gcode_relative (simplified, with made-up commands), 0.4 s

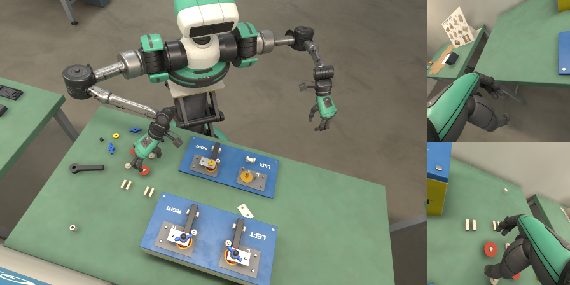R 440 -320 99, 2 0 -100, 37 -93 1, 71, tips 15 4 124, 24 90 125, 6 90 125, -10 40 66, -22 39 59. L 479 399 151, 1 -1 -100, -100 -10 -1, 36, tips 15 -21 125, 24 -72 125, 6 -72 125, -10 -40 66, -21 -39 59. Base. Camera 920 -288 990, -47 23 -85, 32 95 8

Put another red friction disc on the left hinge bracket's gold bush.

T1 G91 G1 X-9.6 Y-23.2 Z-41.8 A0.5 B0.1 C-8.8 S71.6
T2 G91 G1 X0.0 Y0.0 Z0.0 A0.0 B0.0 C0.0 S35.7
